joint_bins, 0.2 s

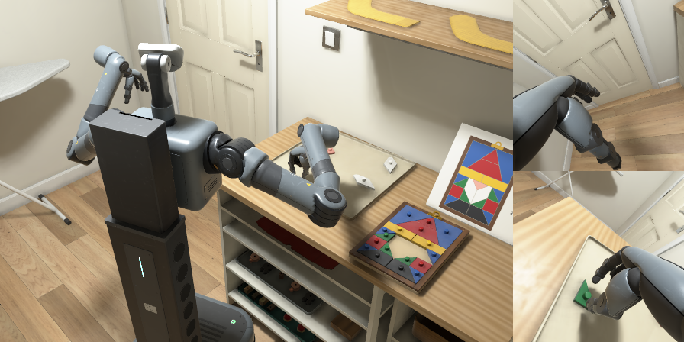R joints -12 71 8 130 94 -67 -35, 423 -286 52, 0 0 -100, 43 90 0, 15, tips 17 25 124, 25 68 125, 6 44 75, -13 40 67. L joints 8 49 31 131 58 -108 16, 451 426 228, 0 0 -100, -100 0 0, 96, tips 17 13 122, 29 -106 123, 6 -107 125, -18 -107 121. Torso joints 575. Base. Camera -999 -796 1105, 74 36 -57, 42 -91 -3

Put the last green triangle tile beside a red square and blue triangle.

129 128 127 128 128 128 128 40 128 128 128 128 128 128 128 128 128 128 128 128 128 128 128 128 128 128 128 255 128 128 128 128 128 128 128 128 128 128 128 128 128 128 128 128
